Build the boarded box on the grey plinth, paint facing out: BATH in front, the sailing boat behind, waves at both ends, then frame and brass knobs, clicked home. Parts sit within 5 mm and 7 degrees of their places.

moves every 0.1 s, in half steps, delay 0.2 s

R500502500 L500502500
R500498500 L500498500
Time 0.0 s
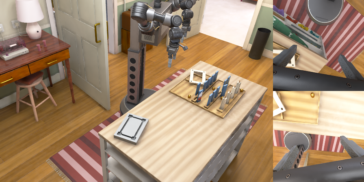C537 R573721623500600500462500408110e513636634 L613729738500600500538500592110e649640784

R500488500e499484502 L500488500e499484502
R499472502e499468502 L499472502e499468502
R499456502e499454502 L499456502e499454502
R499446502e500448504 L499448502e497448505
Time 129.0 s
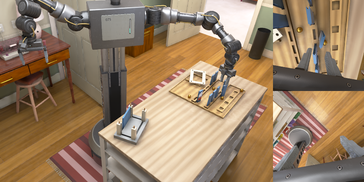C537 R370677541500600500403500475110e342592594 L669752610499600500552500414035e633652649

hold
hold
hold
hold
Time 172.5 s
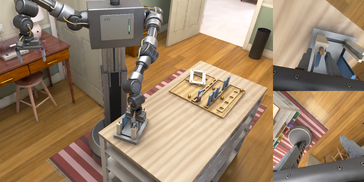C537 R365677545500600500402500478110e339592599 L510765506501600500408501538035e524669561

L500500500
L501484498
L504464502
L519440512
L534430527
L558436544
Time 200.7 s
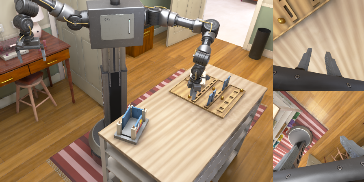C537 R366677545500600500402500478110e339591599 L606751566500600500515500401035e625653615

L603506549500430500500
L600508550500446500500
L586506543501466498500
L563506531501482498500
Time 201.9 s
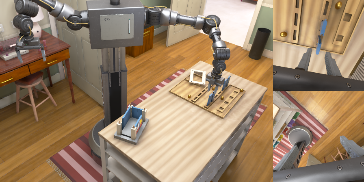C537 R366677545500600500402500478110e339591599 L641753583500600500576500435035e631654635

L500548500
L500554500
L500550500
L500538500
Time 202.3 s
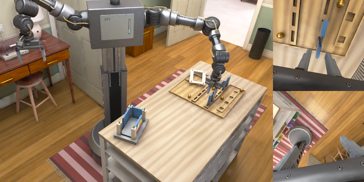C537 R366677545500600500402500478110e340591599 L640759583500600500576500435035e630656633

L500522500
hold
hold
L499500502499500502465
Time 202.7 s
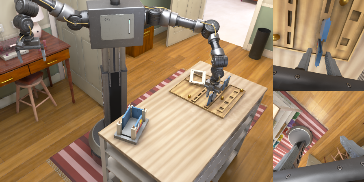C537 R366677545500600500402500478110e340591599 L641766583500600500576500435035e629660631

hold
L500502500
hold
hold
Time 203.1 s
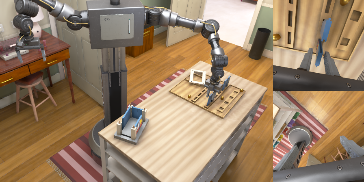C537 R366677545500600500402500478110e339591599 L640765583499600500576500435023e630660631

hold
hold
hold
L500482500
L498458499
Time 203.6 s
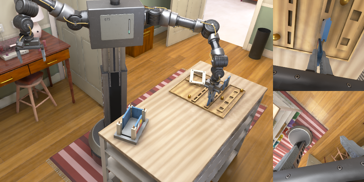C537 R366677545500600500402500478110e340591599 L640765583499600500576500435008e630660631

L483430493
L464416486500504500500e507456513
L439418475501514498500
L416434465501528498500
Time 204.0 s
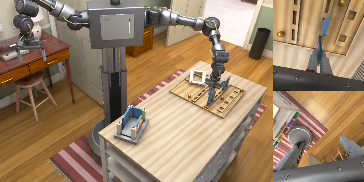C537 R366677545500600500402500478110e340591599 L638755582500600500576500435008e630657634

L402450458502552501500
L398464454502570501500
L397476455502580501500
L399480456500582500500
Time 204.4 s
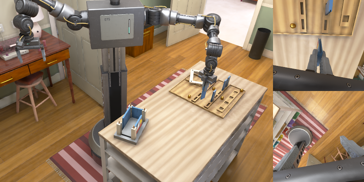C537 R366677545500600500402500478110e340591599 L624743576500600500562499421008e630650631

Re502498501 L396482457499584502500e475480431
L396482457499584502500
L397482455500584500500
L397482455500584500500
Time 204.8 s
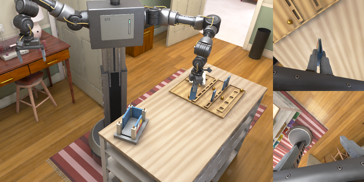C537 R366677545500600500402500478110e340591599 L601738566500600500502500400008e626647618

L397484455502584501500e450466415
L397482455502584501500e442456416
L399482456500584500500e433462416
L398482458500584500500e435472426
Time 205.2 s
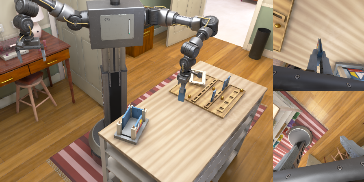C537 R366677545500600500402500478110e340591599 L581734557500600500446500416008e618643602

L397482455499584502500
L399482456500584500500
L399482456500584500500
L398482458500582500500
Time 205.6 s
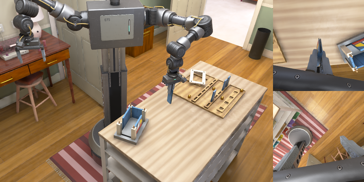C537 R365677545500600500402500478110e340592600 L563731549500600500412500453008e604637586

L396484457499580502500
L395486454499574502500e403474447
L399494456500556500500e403484452
L408506461500536500500e407496458
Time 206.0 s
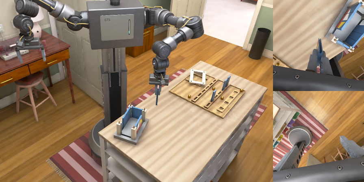C537 R366677545500600500402500478110e340592600 L542727541500600500400500509008e587633573

L429532472499518502500e433520469
L455548479e455532479
L482554491
L496548498
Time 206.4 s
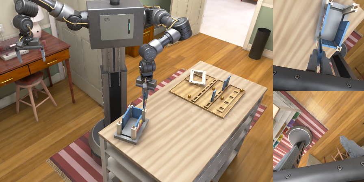C537 R365677545500600500402500478110e340591599 L522729532500600501408500538008e569633564

L502532501
hold
hold
hold
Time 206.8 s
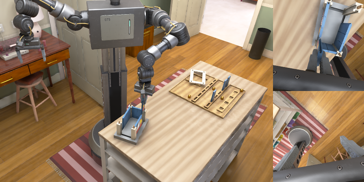C537 R366677545500600500402500478110e340591600 L521737532499600500408500538008e566640563

hold
L502504501
L501508503
L499512502
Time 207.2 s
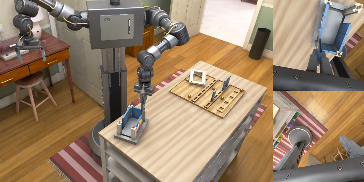C537 R365677545500600500402500478110e340591600 L521737532500600500408500538008e566640563

L499514502
L500516500
L500516500
L500512500
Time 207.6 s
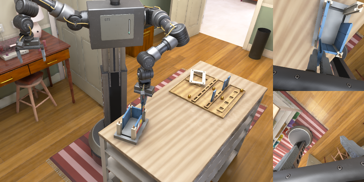C537 R366677545500600500402500478110e340591600 L521739532499600500407499538008e566641562

hold
hold
hold
L500522500501500498500
L500542500
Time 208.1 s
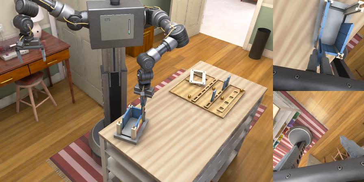C537 R366677545500600500402500478110e340591600 L521741532499600500408499538008e565642562

L500564500501498498500
L500572500
L500566500
L502548501
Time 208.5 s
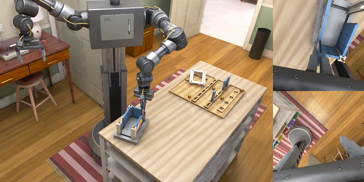C537 R365677545500600500402500478110e340591600 L521746532500600501407500538008e563647561

L502538501
L499536502
L499534502
L500530500
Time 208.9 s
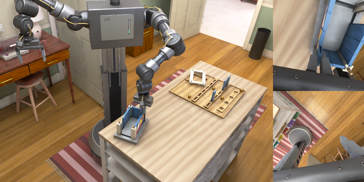C537 R366677545500600500402500478110e340591600 L521758532501600501407500537008e562655561

L500524500
L500518500
hold
hold
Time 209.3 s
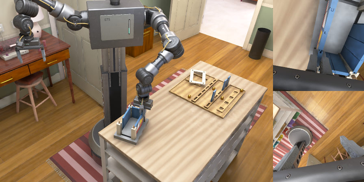C537 R366677545500600500402500478110e340591600 L521764532501600501407500537008e560660561

hold
hold
L500504500500500500527
hold
hold
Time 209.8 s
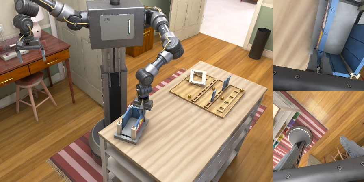C537 R366677545500600500402500478110e340591600 L521765532501600500407501537008e560660561

hold
hold
hold
hold
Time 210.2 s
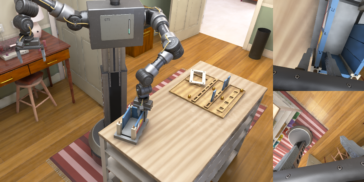C537 R366677545500600500402500478110e340591600 L521765532501600500407501537035e560660561

hold
L500492500
L500474500
L502446501
L505422503
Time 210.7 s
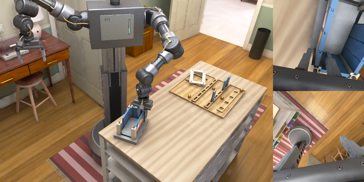C537 R366677545500600500402500478110e340591600 L521764532501600500407501537035e560660561

L520414513
L544424523502498501500e556434518
L571446537502492501500e577444529
L591468545502484501500e588464539
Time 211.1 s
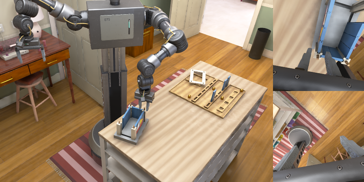C537 R365677545500600500402500478110e340591599 L523748533501600500407501537035e565650562

L602486551500472500500
L605498555500460500500
L603502554500452500500
L603506554501448498500
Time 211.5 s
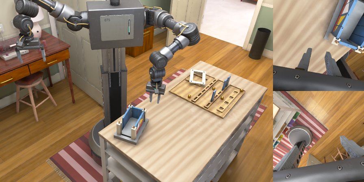C537 R365677545500600500402500478110e340592600 L539742541500600500404500527035e582642569

L603506554501444498500
L604504552500442500500
L606506553500442500500e577496581
L605506555500444500500e569496583
